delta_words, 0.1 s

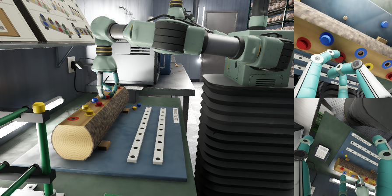R 135 -7 1073, 0 100 0, -10 0 -100, 142, tips 0 -82 147, 71 41 147, -71 41 147. L -157 201 789, 0 100 0, -74 0 67, 25, tips 0 -26 111, 16 -8 147, -15 -9 147. Base. Camera 331, 1 26 97, 100 -2 0

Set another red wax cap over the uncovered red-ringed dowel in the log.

R right 0 L away 1 close 15t500500500i497499498m503500498 B500500500
